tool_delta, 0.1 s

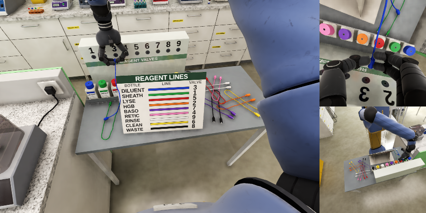R -240 476 700, 0 100 -2, -94 -1 -33, 5, tips 0 -16 158, 15 10 160, -15 11 160. Base. Camera 1508, 0 77 64, 100 0 0

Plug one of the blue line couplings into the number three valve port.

R500499501500499500495t500511493i500491495m500490495 B500500500
